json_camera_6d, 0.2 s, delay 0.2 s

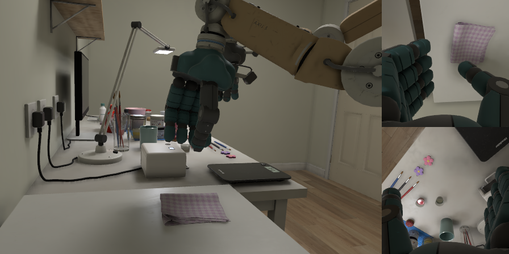R 126 -121 1060, -4 99 14, -49 10 -87, 156, tips 0 -96 181, 43 93 184, 14 93 184, -14 93 184, -43 93 184. L 6 18 616, -19 98 5, 28 10 -95, 46, tips 0 37 181, 43 -35 184, 14 -35 184, -14 -35 184, -43 -35 184. Camera 276, 5 -99 -14
{"right": {"position": [0.126, -0.121, 1.060], "rotation": [0.871, 0.108, -0.479, -0.489, 0.103, -0.866], "gripper": 0.156, "thumb": [0.000, -0.096, 0.181], "index": [0.043, 0.093, 0.184], "middle": [0.014, 0.093, 0.184], "ring": [-0.014, 0.093, 0.184], "little": [-0.043, 0.093, 0.184]}, "left": {"position": [0.006, 0.018, 0.616], "rotation": [0.941, 0.163, 0.298, 0.284, 0.104, -0.953], "gripper": 0.046, "thumb": [0.000, 0.037, 0.181], "index": [0.043, -0.035, 0.184], "middle": [0.014, -0.035, 0.184], "ring": [-0.014, -0.035, 0.184], "little": [-0.043, -0.035, 0.184]}}

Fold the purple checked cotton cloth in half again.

{"right": {"position": [0.127, -0.122, 1.057], "rotation": [0.871, 0.107, -0.479, -0.489, 0.103, -0.866], "gripper": 0.156, "thumb": [0.000, -0.096, 0.181], "index": [0.043, 0.093, 0.184], "middle": [0.014, 0.093, 0.184], "ring": [-0.014, 0.093, 0.184], "little": [-0.043, 0.093, 0.184]}, "left": {"position": [0.006, 0.019, 0.613], "rotation": [0.941, 0.162, 0.298, 0.282, 0.113, -0.953], "gripper": 0.045, "thumb": [0.000, 0.037, 0.181], "index": [0.043, -0.034, 0.183], "middle": [0.014, -0.034, 0.183], "ring": [-0.014, -0.034, 0.183], "little": [-0.043, -0.034, 0.183]}}
